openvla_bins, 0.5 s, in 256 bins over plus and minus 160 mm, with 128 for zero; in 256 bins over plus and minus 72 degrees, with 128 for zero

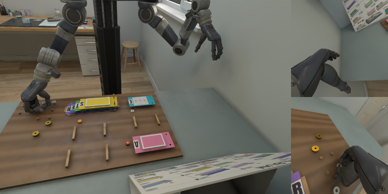R -461 62 663, 3 84 55, -64 43 -63, 3, tips 17 33 106, 18 58 108, 7 44 69, -10 41 61, -22 40 55. L 309 -223 774, -5 80 59, -56 -52 65, 96, tips 15 12 123, 21 -106 124, 4 -106 125, -13 -107 122, -28 -104 102. Base. Camera 1311, 8 -78 -62

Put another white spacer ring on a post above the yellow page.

130 113 116 128 128 128 2 128 128 128 128 128 128 128 128 128 128 128 128 128 128 128 128 128 128 128 128 128 255 128 128 128 128 128 128 128 128 128 128 128 128 128 128 128 128 128 128
